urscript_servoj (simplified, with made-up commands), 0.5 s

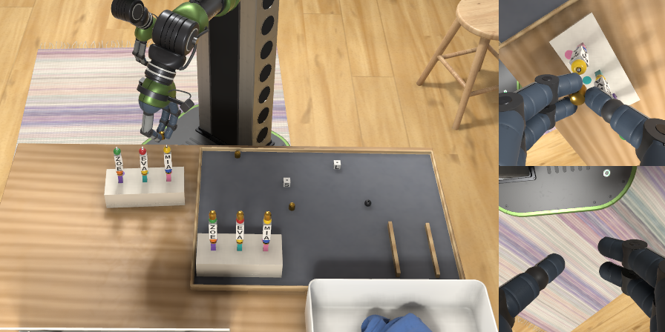R joints -20 -12 37 14 -63 10, 73 -199 641, 0 -1 -100, 100 0 0, 27, tips 0 -23 145, 12 22 147, -12 22 147. L joints 17 8 94 9 -63 167, 565 351 1011, 0 0 -100, 100 8 0, 3, tips 0 10 145, 12 -8 146, -12 -11 147. Torso joints 819. Base. Camera 1330 1181 2102, -54 -42 -73, -63 78 2
right: servoj([-0.3569, -0.2093, 0.6378, 0.2461, -1.1062, 0.1666])
right: rq_move(200)
right: set_thumb([0.000, -0.023, 0.145])
right: set_index([0.012, 0.022, 0.147])
right: set_middle([-0.012, 0.022, 0.147])
left: servoj([0.2940, 0.1380, 1.6479, 0.1533, -1.1031, 2.9102])
left: rq_move(249)
left: set_thumb([0.000, 0.010, 0.145])
left: set_index([0.012, -0.008, 0.146])
left: set_middle([-0.012, -0.011, 0.147])
set_torso([0.819])
set_base([0.000, 0.000, 0.0000])

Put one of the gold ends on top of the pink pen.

right: servoj([-0.3560, -0.2091, 0.6377, 0.2456, -1.1061, 0.1661])
right: set_thumb([0.000, -0.023, 0.146])
right: set_index([0.012, 0.021, 0.147])
right: set_middle([-0.012, 0.021, 0.147])
left: servoj([0.3081, 0.1369, 1.6227, 0.1551, -1.0781, 2.8875])
left: rq_move(255)
left: set_thumb([0.000, 0.004, 0.142])
left: set_index([0.012, -0.003, 0.144])
left: set_middle([-0.012, -0.005, 0.145])
set_base([0.000, 0.000, 0.0001])
